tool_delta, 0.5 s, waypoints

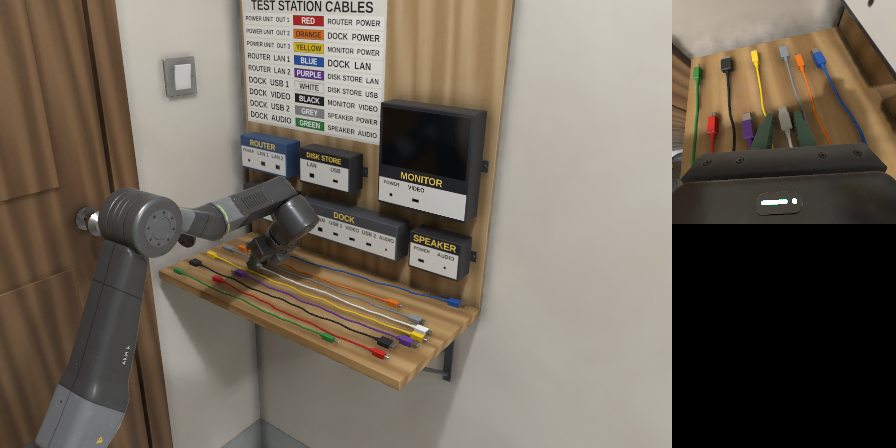R -189 608 1266, -48 71 52, 73 0 68, 28. Base. Camera 1426, 0 37 93, 100 0 0

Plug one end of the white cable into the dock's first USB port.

R500500501500500500472 B500500500
